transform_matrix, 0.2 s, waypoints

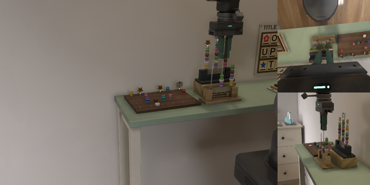R 452 41 1019, -1 0 -100, -6 100 0, 13. Camera -578 574 1262, 93 -19 -33, -21 -98 -1
matrix: -0.998 -0.063 -0.005 0.452 -0.063 0.998 0.000 0.041 0.005 0.001 -1.000 1.019; gripper: 0.013

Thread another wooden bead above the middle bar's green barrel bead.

matrix: -0.998 -0.062 -0.005 0.452 -0.062 0.998 0.001 0.041 0.005 0.001 -1.000 1.013; gripper: 0.010
